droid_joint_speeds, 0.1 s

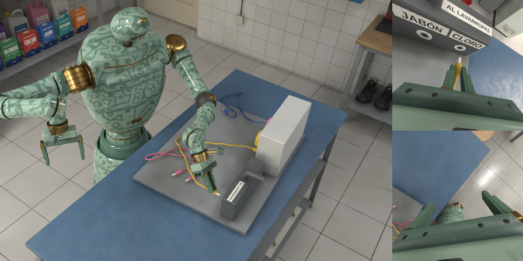R joints 143 89 -107 123 -131 125 -171, 418 -430 986, 19 -6 -98, -34 -94 -1, 110. L joints 78 1 -60 64 48 -90 106, 725 11 835, 64 -1 -76, 34 -89 30, 14. Torso joints 206. Base. Camera 1523 -708 2057, -59 47 -65, 59 81 4

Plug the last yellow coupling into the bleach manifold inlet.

[0.00, 0.00, 0.00, 0.00, 0.00, 0.00, 0.00, 0.00, 0.02, -0.05, 0.00, -0.20, -0.09, 0.17, -0.03, 1.00, 0.000, 0.000, 0.000, 0.00]
